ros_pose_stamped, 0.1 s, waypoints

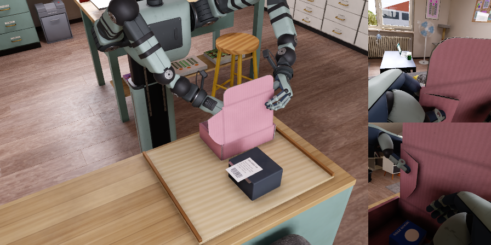R 529 44 994, 4 64 -76, 98 14 17, 63, tips 13 2 105, 18 78 106, 3 77 106, -11 77 102. L 602 136 1050, 5 -83 -56, -100 -1 -8, 1, tips 12 -25 103, 17 -38 104, 3 -39 105, -10 -41 100. Base. Camera 1296 -503 1683, -72 34 -60, 47 88 -5
right_pose: {position: {x: 0.5286, y: 0.0444, z: 0.9941}, orientation: {x: -0.592, y: -0.729, z: -0.280, w: 0.200}}
right_gripper: {position: 0.0633}
right_thumb: {thumb_x: 0.0127, thumb_y: 0.0015, thumb_z: 0.1047}
right_index: {index_x: 0.0179, index_y: 0.0778, index_z: 0.1056}
right_middle: {middle_x: 0.0033, middle_y: 0.0771, middle_z: 0.1056}
right_ring: {ring_x: -0.0106, ring_y: 0.0771, ring_z: 0.1025}
left_pose: {position: {x: 0.6016, y: 0.1358, z: 1.0496}, orientation: {x: 0.614, y: -0.634, z: 0.357, w: 0.307}}
left_gripper: {position: 0.0010}
left_thumb: {thumb_x: 0.0119, thumb_y: -0.0251, thumb_z: 0.1031}
left_index: {index_x: 0.0172, index_y: -0.0383, index_z: 0.1038}
left_middle: {middle_x: 0.0030, middle_y: -0.0390, middle_z: 0.1050}
left_ring: {ring_x: -0.0102, ring_y: -0.0414, ring_z: 0.1003}
base: {forward: 0.0000, left: 0.0000, turn_left: 0.000}

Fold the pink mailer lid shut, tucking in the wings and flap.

right_pose: {position: {x: 0.5236, y: -0.0294, z: 1.0062}, orientation: {x: -0.624, y: -0.678, z: -0.298, w: 0.249}}
right_gripper: {position: 0.0636}
right_thumb: {thumb_x: 0.0125, thumb_y: 0.0015, thumb_z: 0.1047}
right_index: {index_x: 0.0179, index_y: 0.0772, index_z: 0.1056}
right_ring: {ring_x: -0.0105, ring_y: 0.0774, ring_z: 0.1025}
left_pose: {position: {x: 0.6022, y: 0.1345, z: 1.0438}, orientation: {x: 0.614, y: -0.637, z: 0.351, w: 0.306}}
left_gripper: {position: 0.0000}
left_thumb: {thumb_x: 0.0162, thumb_y: -0.0566, thumb_z: 0.0886}
left_index: {index_x: 0.0155, index_y: -0.0203, index_z: 0.0931}
left_middle: {middle_x: 0.0058, middle_y: -0.0239, middle_z: 0.0950}
left_ring: {ring_x: -0.0092, ring_y: -0.0394, ring_z: 0.0993}
base: {forward: -0.0001, left: -0.0004, turn_left: 0.000}
